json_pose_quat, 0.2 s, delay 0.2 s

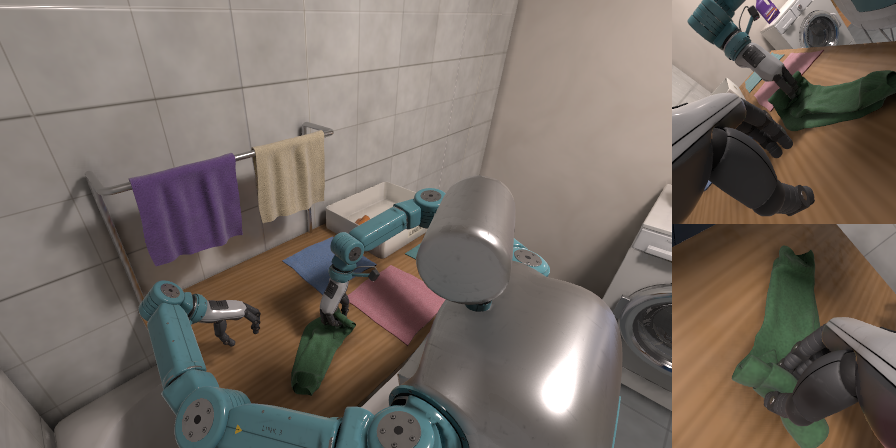R 471 -57 44, -4 -32 -95, 14 94 -32, 8, tips 15 36 123, 21 59 124, 4 60 124. L 588 183 97, -6 -19 -98, 31 93 -20, 46, tips 15 -16 124, 21 -77 125, 4 -77 125. Base. Camera 30 456 762, 57 -64 -51, -75 -66 -1
{"right": {"position": [0.471, -0.057, 0.044], "rotation": [0.011, -0.071, -0.984, 0.163], "gripper": 0.008, "thumb": [0.015, 0.036, 0.123], "index": [0.021, 0.059, 0.124], "middle": [0.004, 0.060, 0.124]}, "left": {"position": [0.588, 0.183, 0.097], "rotation": [0.017, -0.159, -0.982, 0.100], "gripper": 0.046, "thumb": [0.015, -0.016, 0.124], "index": [0.021, -0.077, 0.125], "middle": [0.004, -0.077, 0.125]}, "base": [0.000, 0.000, 0.000]}

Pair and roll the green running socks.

{"right": {"position": [0.471, -0.050, 0.045], "rotation": [0.014, -0.054, -0.957, 0.286], "gripper": 0.000, "thumb": [0.015, 0.040, 0.122], "index": [0.021, 0.056, 0.123], "middle": [0.004, 0.060, 0.125]}, "left": {"gripper": 0.047, "thumb": [0.015, -0.016, 0.125], "index": [0.021, -0.078, 0.125]}}
